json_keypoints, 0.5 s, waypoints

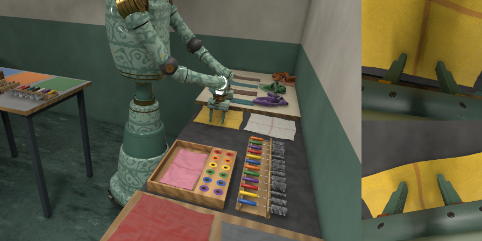R 441 -69 18, 0 0 -100, -100 8 0, 55. L 453 112 16, -1 1 -100, -100 8 1, 55. Base. Camera 513 -1419 646, -18 88 -43, 97 22 5
{"right": {"points": [441.3, -68.5, 138.0, 478.2, -71.7, 17.9, 403.6, -65.8, 18.2]}, "left": {"points": [454.2, 111.7, 136.1, 416.1, 115.3, 16.4, 490.6, 109.4, 15.8]}, "base": [0.0, 0.0, 0.000]}

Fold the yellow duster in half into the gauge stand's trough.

{"right": {"points": [440.8, -68.6, 131.7, 477.9, -71.7, 11.6, 403.3, -65.8, 11.8]}, "left": {"points": [454.1, 111.6, 129.8, 416.2, 115.2, 10.0, 490.8, 109.3, 9.5]}, "base": [0.0, 0.1, 0.000]}
